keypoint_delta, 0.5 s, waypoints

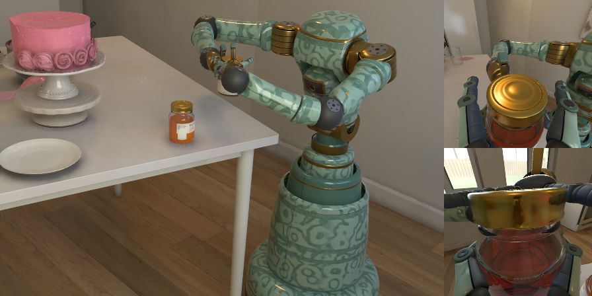R 58 499 1520, 39 0 -92, -92 0 -39, 51, tips 0 -30 95, 0 32 95. L 49 457 1548, -2 0 100, 100 0 2, 83, tips 0 51 96, 0 -52 96. Camera 1438, 2 42 91, 100 -5 0

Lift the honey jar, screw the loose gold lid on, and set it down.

R497504503487500494514500506t500535487i500448472 L501496455497499501497499499t500499500i500503501
